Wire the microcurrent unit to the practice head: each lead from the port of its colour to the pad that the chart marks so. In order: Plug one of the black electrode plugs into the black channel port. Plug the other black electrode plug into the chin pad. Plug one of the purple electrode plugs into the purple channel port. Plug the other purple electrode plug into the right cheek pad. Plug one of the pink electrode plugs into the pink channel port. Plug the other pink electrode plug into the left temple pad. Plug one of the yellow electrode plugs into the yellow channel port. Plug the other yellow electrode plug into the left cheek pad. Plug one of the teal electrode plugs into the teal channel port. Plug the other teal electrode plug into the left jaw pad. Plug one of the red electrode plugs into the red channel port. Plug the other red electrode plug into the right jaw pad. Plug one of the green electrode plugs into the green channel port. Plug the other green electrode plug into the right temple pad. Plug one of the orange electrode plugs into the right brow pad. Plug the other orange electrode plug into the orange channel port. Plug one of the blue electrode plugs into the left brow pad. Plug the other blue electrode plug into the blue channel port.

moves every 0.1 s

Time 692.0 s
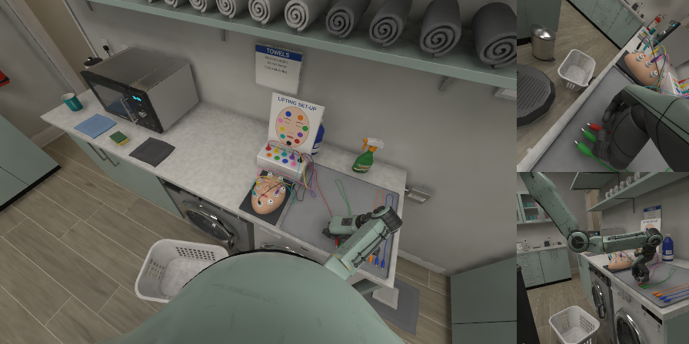C553 R589719333517598495411517542007t522538628i524575631m508552590r487549579e541652274

R500510500
R500507501
R499505501
R496504501
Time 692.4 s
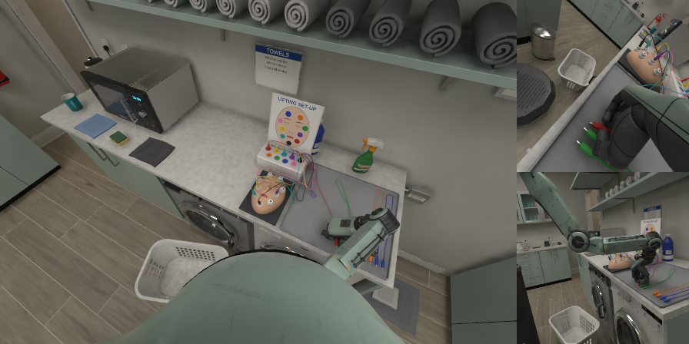C553 R588722333517598495411517542007t522538628i524575631m508552590r487549579e541652274

R493503501
R492502502501500502500
R492501502502500504500
R492501502502500504500i499501500
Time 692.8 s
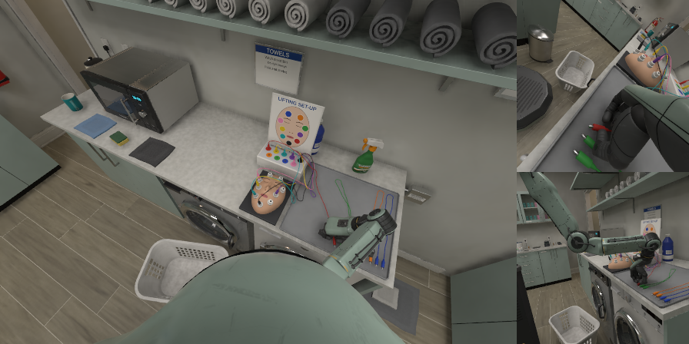C553 R585722334514599497410513542007t522538628i524574630m508552590r487549579e540652274

R492501502502500505500
R492502501503500507500
R493502501504500508500
R494503502504500508500
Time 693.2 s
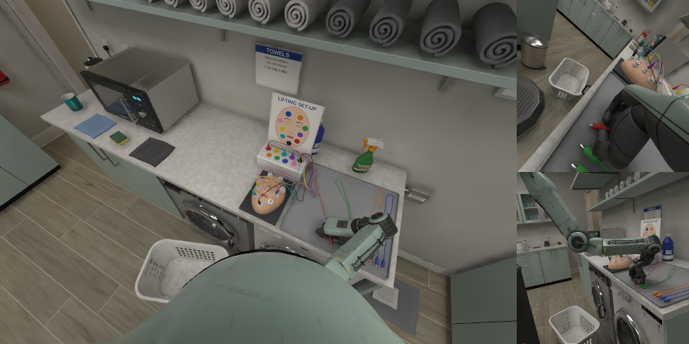C553 R581723335503600502409502542007t522538628i524575630m508552590r487549579e542652274

R495503502503500507500
hold
hold
Ri499501502
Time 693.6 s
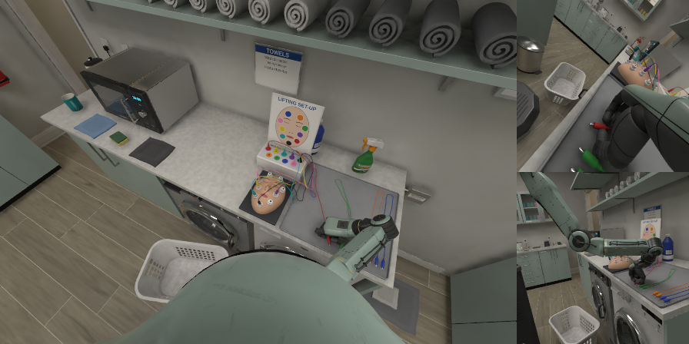C553 R580723335498600504409497542007t522538628i524575630m508552590r487549579e543651274

Rt500499501
R499502500t500503501i500497501
Rt500504500i500496500
Rt500504500i500495500
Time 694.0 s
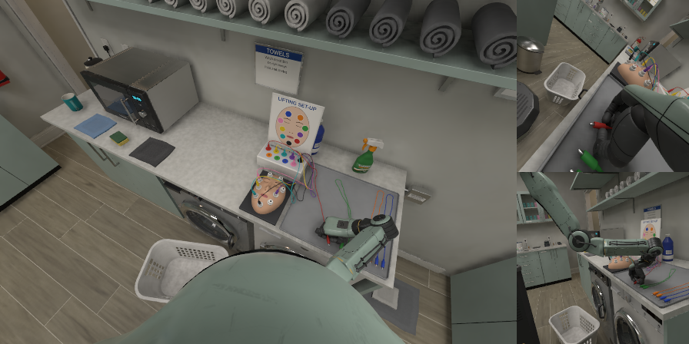C553 R580723335498600504409497542002t522541628i524571630m508552590r487549579e543651274

Rt500503500i500495500
Rt500498500i500501500
Rt500500499i500499499m500500499r500500499
Rt501502498i501498498m500500496r500500496
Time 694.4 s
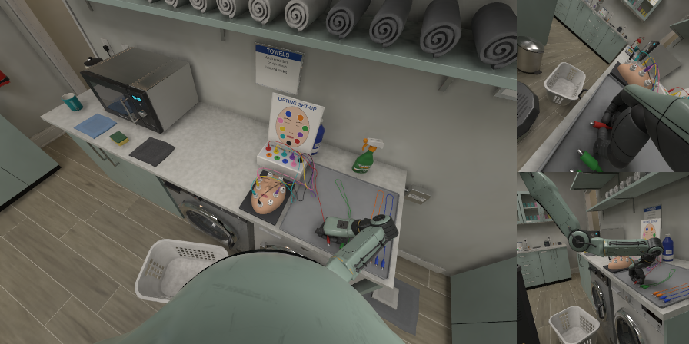C553 R580723335498600504409497542002t522541628i524570629m508552589r487549579e543651274

hold
R500499499t501503499i501497499m500500496r500500496
R500495499i500497500m500500496r500500497
R500492500m500500496r500500497
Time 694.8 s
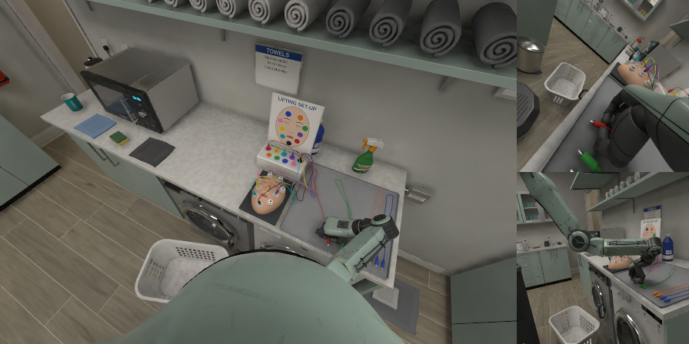C553 R580722335498600504409497542000t523542627i525568630m508552583r487549574e543651274

R500490500t500503500m500500496r500501497
R499489500i500497499m500500496r500501497
R500489500t500504499m500500496r500501497
R500492500i501496499m500500497r500501497
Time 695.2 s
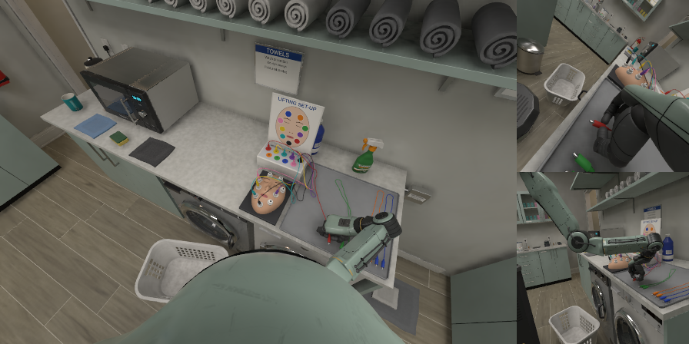C553 R580717335499600504409497542000t523543628i525568630m508552578r487550570e542652273

Rm500501497
Rr500501498
Rt500504499m500501499r500501499
Ri500496498
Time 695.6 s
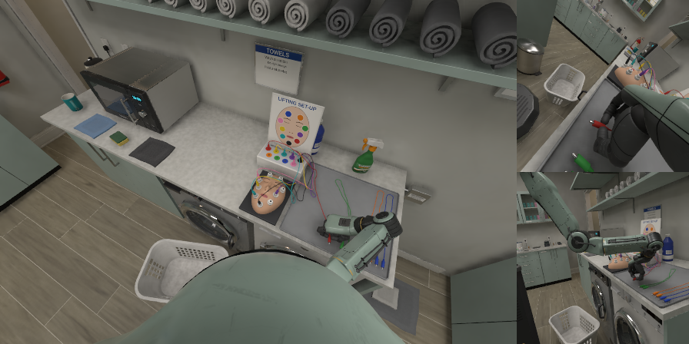C553 R579717335498600504409497542000t522543628i525568630m508554576r487551568e542652273

R496495502502504498500t501510496i501491495m500500502r500500501
R490487505505509496500t502517491i503484490r500499502
R483482507507511494500t503521488i504481487m500500501r500500501
R480480508508513493500t502519489m500500499r500500499
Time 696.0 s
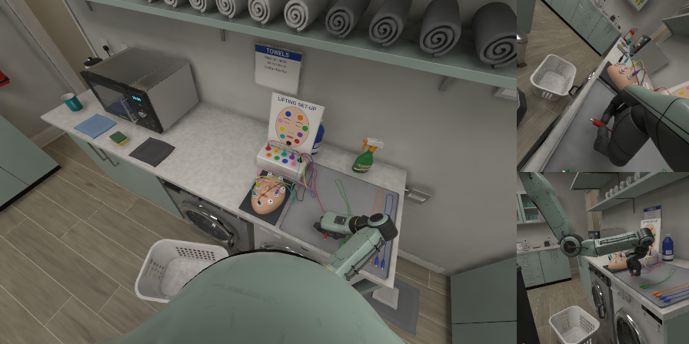C553 R575711338507599511416499554000t523545628i525568630m508554578r487551569e534656268

R478481509508514493500t502519489i504480487
R478482510508514493500r500501499
R478482511508514493500
R477483511508514494500
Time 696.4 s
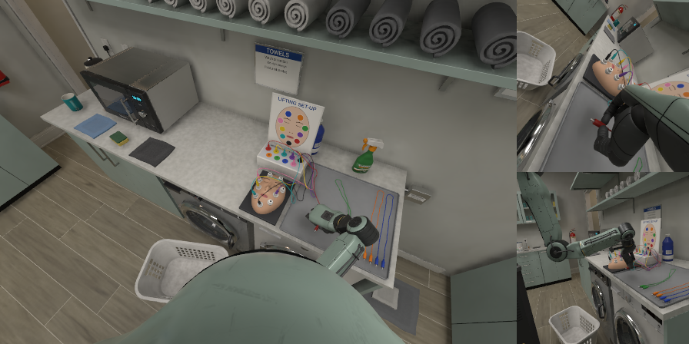C553 R566703343521596520430501571000t523545628i525568630m508553577r487552568e518661257

R477483512509514493500
R477484512509514493500
R477484511509514493500
R477484512508514493500
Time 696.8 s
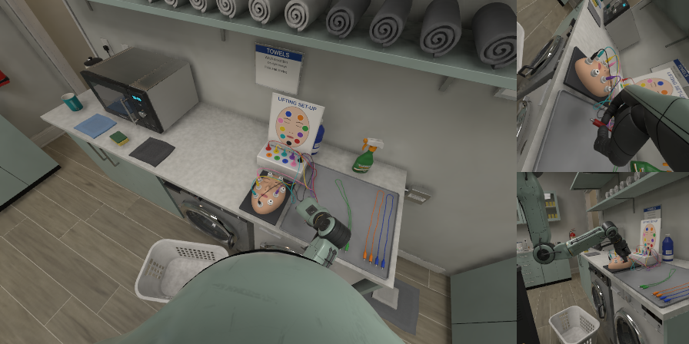C553 R556695348536590525447498585000t523545628i525568630m508553577r487552568e506662246

R476485512508514493500
R476486512509513493500
R477486512509513493500
R479487512508512493500
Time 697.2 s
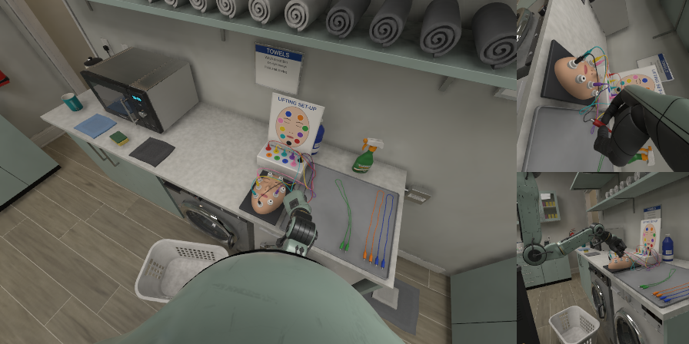C553 R546688354551582526465491593000t523545628i525568630m508553577r487552568e501661235

R480489511507511494500
R481491511506510495500
R482491511506510494500
R482491511506510494500
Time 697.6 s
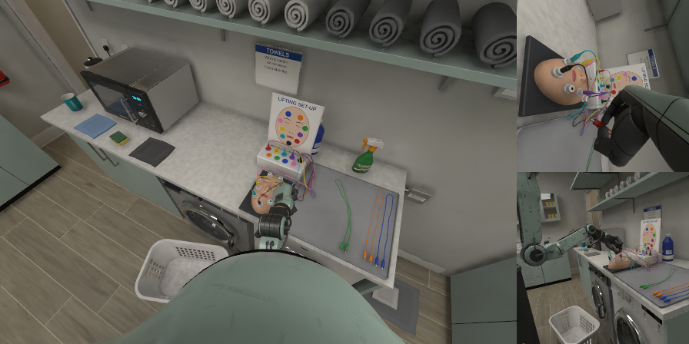C553 R538683358562575525480485597000t523545628i525568630m508553577r487552568e504661232

R481492512506511495500
R480493513507511495500
R480500514507511494500
R481509515507512494500
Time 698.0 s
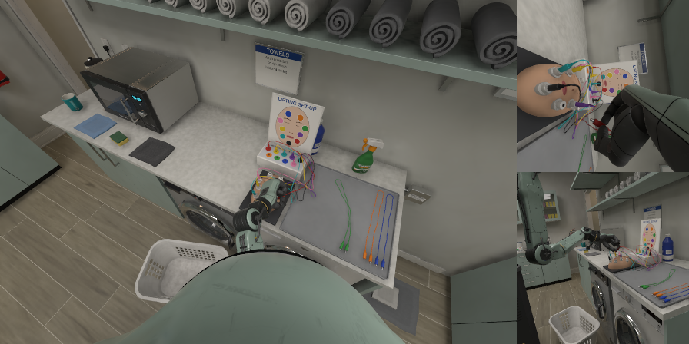C553 R530682364572567520495476597000t523545628i525568630m508553577r487552568e507662238

R485520514505509495500
R491530512
R497526507
R499513502
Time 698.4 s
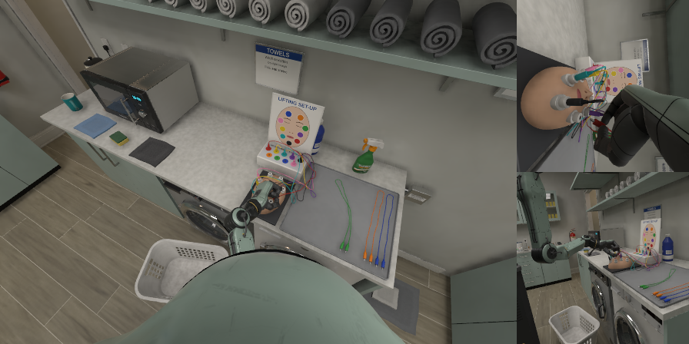C553 R527692368575563518500473596000t523545628i525568630m508553577r487552568e507662244

R500503500
hold
hold
Rt502519490i505479486m500501499
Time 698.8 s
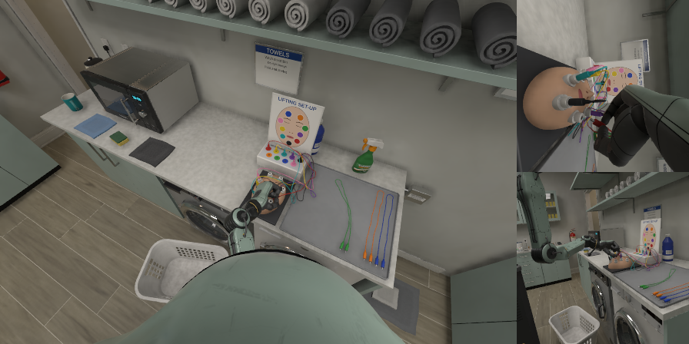C553 R526692369575564518500473596000t523545628i525568630m508554577r487552568e507662244

hold
hold
R498506500501501500500
R497512500
R497512500
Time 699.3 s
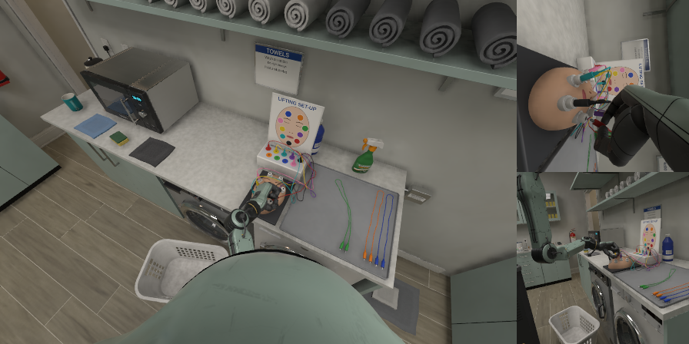C553 R526695369575564518500472596000t523545628i525568631m508554576r487552568e506662245

R498508501
R498505500
R497503499
R496503499
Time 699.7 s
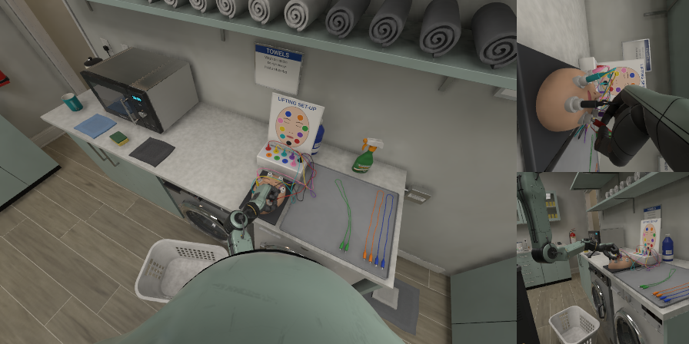C553 R525697369575564518501472596000t522545628i524568631m508554576r487552568e506662245

R495503498
R492503499
R490502499
R489502499
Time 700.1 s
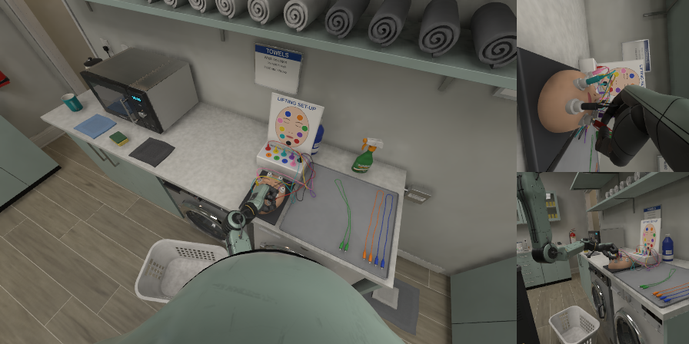C552 R523697368575564518501472596000t521545628i524568631m508554576r487552568e506662246

R489501499
R488501499
R490501499
R496501500i505478484
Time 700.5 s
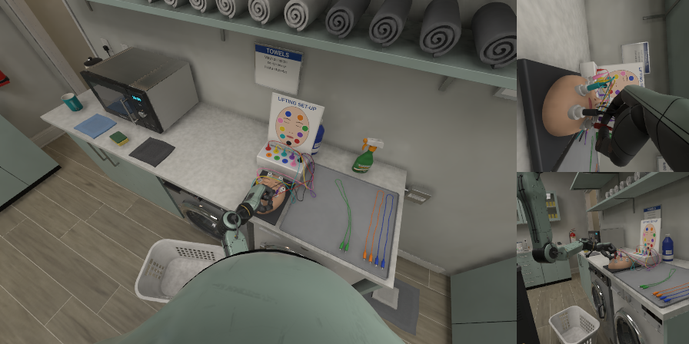C553 R519696368575563518501472596000t520545629i524568632m508554576r487552568e506662246

R501502500t505521487i505477485
R501502500
R499502500
hold
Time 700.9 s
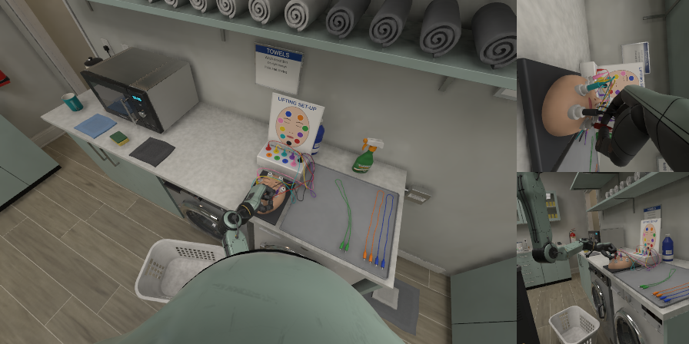C553 R520696368575563518501472596000t520545629i524568632m508554576r487552568e506662246

hold
Rt505522486i505476484
Rt505523486i505476483
R498505501
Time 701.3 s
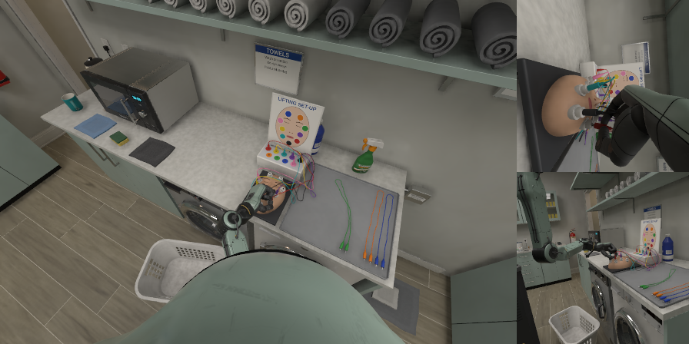C553 R520696368575563518501472596000t520545629i525568632m508554576r487552568e506662246

R498508501
R498510501t506523486
R499512501
R499513502
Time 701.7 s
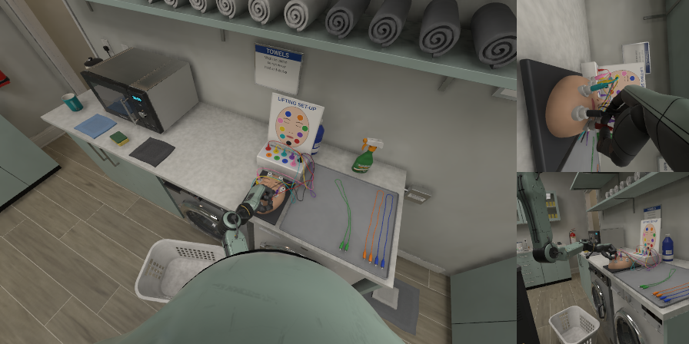C552 R519699369575563519501471596000t518545628i525568632m508554576r487552568e506662247

R498512502
R498511502
hold
hold
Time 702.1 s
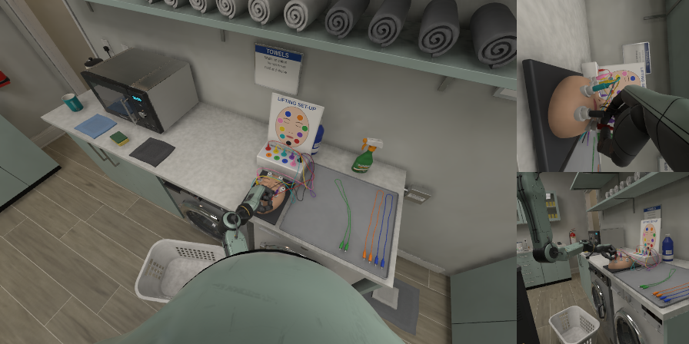C552 R519699370575563519500471596000t517545628i525569632m508554576r487552568e506662248

R500504501
R500500500
R500499499
R500498499
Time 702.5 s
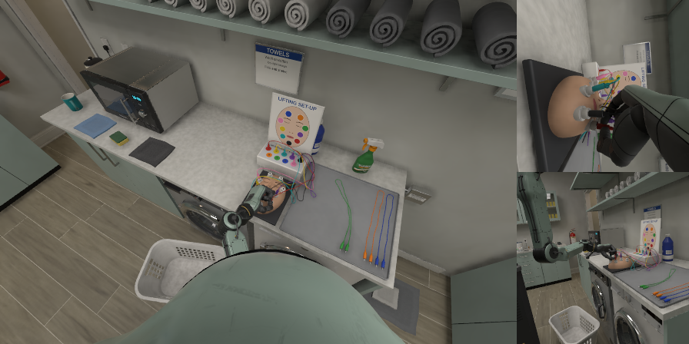C553 R520699368575564518500472596000t518545628i525568632m508554576r487552568e506662246

R500498499
R500498499
hold
hold
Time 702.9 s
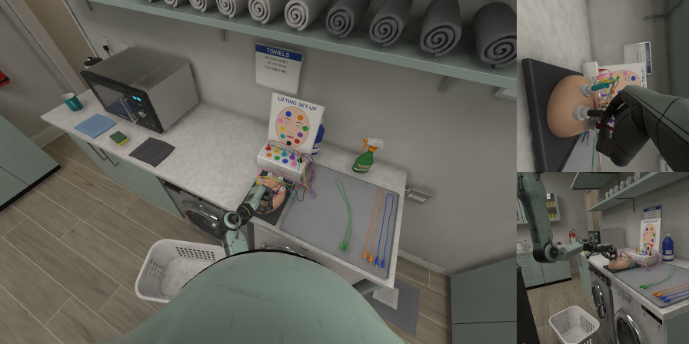C553 R520699368575564518500472596000t519545628i525568632m508554576r487552568e506662246

hold
hold
hold
hold
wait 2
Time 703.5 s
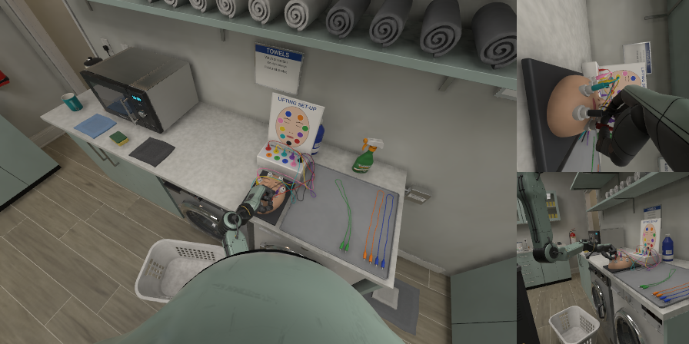C553 R520699368575564518500472596000t519545628i525568632m508554576r487552568e506662246

R499500500
R499501500t505516491i503483488m500499504r500498503
Rt504503497i501496495m500499507r500499506
R500499499t503495500i499504498m500498510r500497510
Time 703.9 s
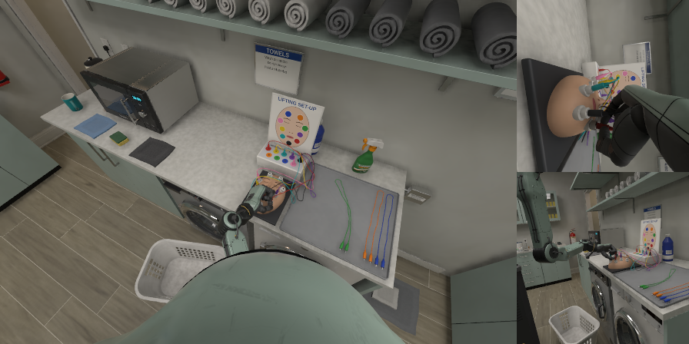C553 R520699369575564518500472596000t520545628i525569632m508553579r487551571e506662247

R501489497t503494501i499505499m500500507r500497508
R503478494499499500500t502494501i499505499m500500507r500499506
R510473489497497502500t500497501i499503500m500500503
R518475485495495504500i500501500m500500502r500500501
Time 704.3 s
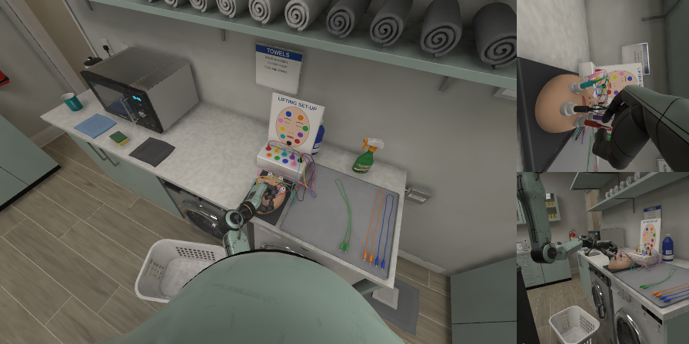C553 R522691366574565518499474597005t523539629i524574630m508553589r487549580e507662242

R525485484493492504500t499500500m500500501
R528496485492490505500i500499500
R528501487492490505500
R526502488493491505500
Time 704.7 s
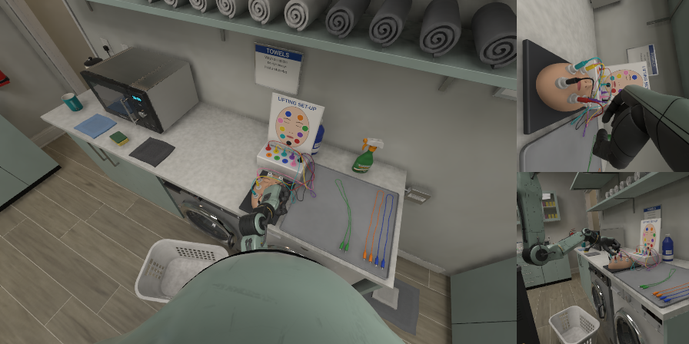C553 R533688359566573520486485598005t522539629i524574630m508553589r487548580e506661233

R525502487493491505500
R525503487493490504500
R526503488492490505500
R527504488491491505500
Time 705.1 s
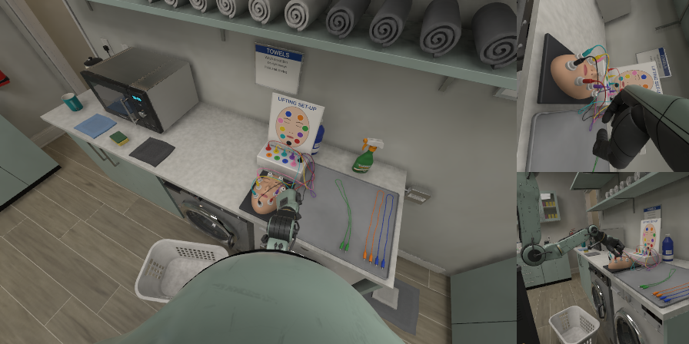C553 R544689354557580521473495596005t522539629i524573630m508553589r487548580e502661233

R527504488492490505500
R528505487491490505500
R531506487490489506500
R533507486490488507500
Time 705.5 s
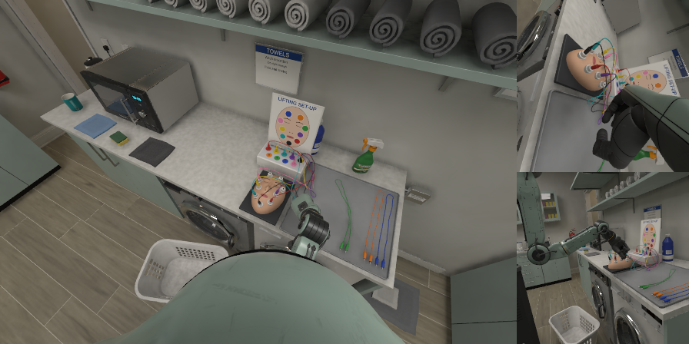C553 R557692348547587518457504590005t522539629i524573630m508553589r487548580e503662242

R534507485490488507500
R535508485489488506500
R535509486488487506500
R534509486488488507500
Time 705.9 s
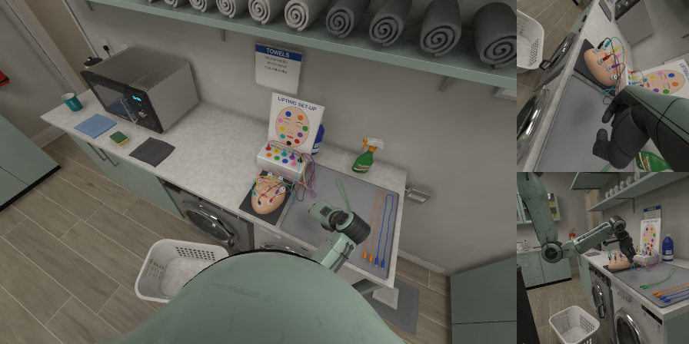C553 R571695341535593513440512579005t522539629i524573630m508553589r487548580e515661255

R534510486488488507500
R533512487489488506500
R533513488489488506500
R531515489489488507500
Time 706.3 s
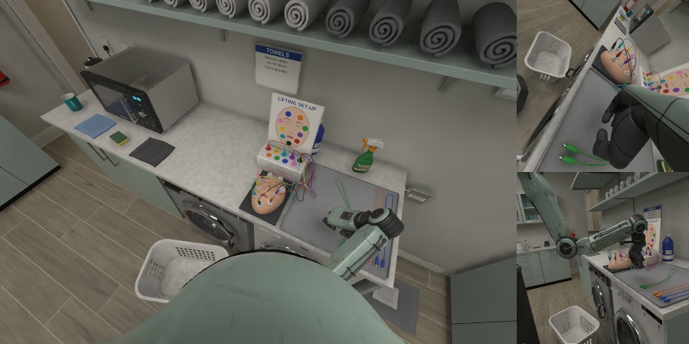C553 R586701334524597503424516563005t522539629i524573630m508553589r487548580e532657266

R526519493490489506500
R519523497492491504500
R510516499495495502500
R503506499
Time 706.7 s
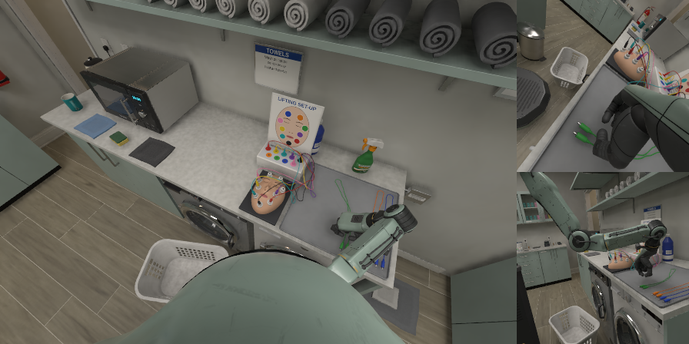C553 R594709332516598494415517550005t522539629i524573630m508553589r487548580e544651274

R499501500
hold
hold
hold
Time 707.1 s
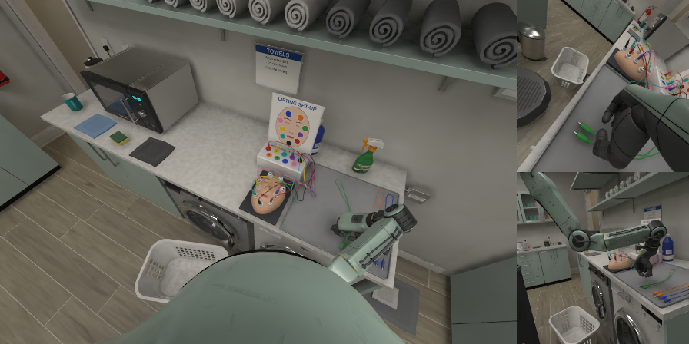C553 R595710332517598494415518550005t522539629i524573630m508553589r487548580e544651274

R499508497500501500500t501499500i500502500
R498516493
R497518492500502500500t500499500
R498516494
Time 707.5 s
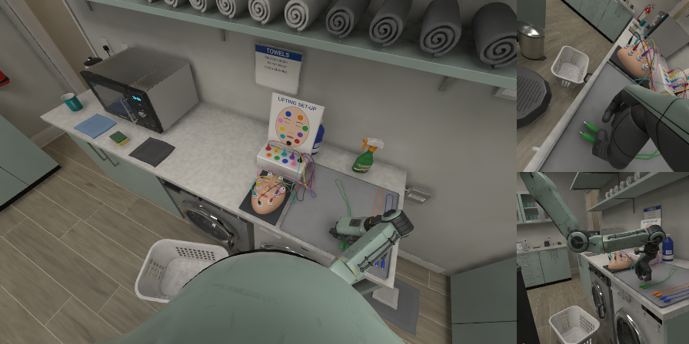C553 R594715330516598493416517552007t523538629i524575630m508553589r487548580e543652272

R499514496
R500511499
R500509500
R499506501
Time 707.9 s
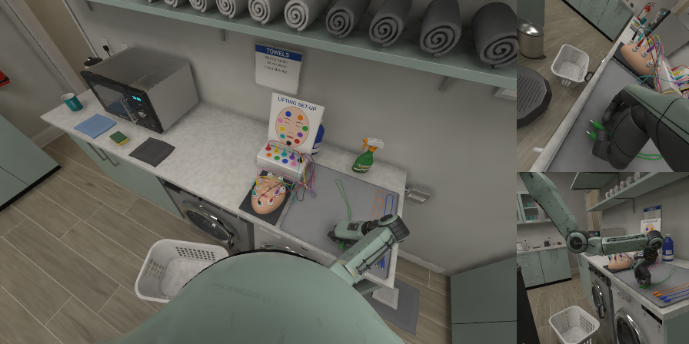C553 R594721328516598493417517552007t522538629i524575630m508553589r487548580e542652272

R497503502
R494502504
R493503505501500501500
R493503505501500502500
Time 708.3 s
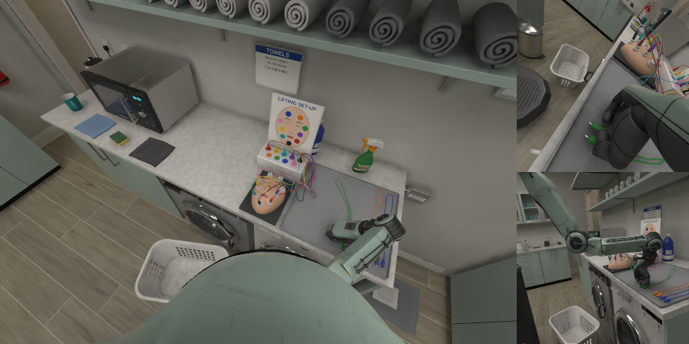C553 R592722330516599494417517553007t522538629i524575630m508553589r487548580e541652272

R494502504501500503500
R494501504502500503500
R494501505504500504500
R494501505504500506500
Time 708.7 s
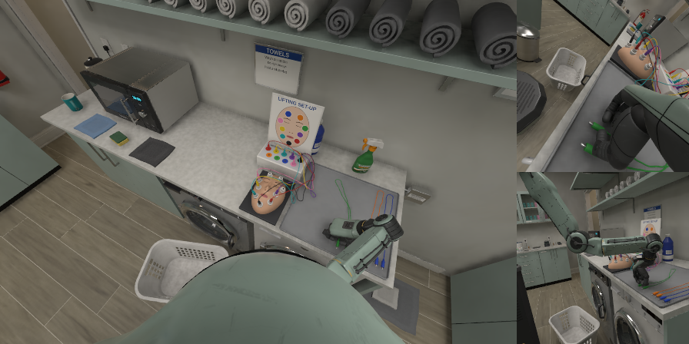C553 R589723332511599497416511553007t522538629i524575630m508553589r487548580e542652272

R494502505504501506500
R495503504503501505500
R497502502502500503500
hold
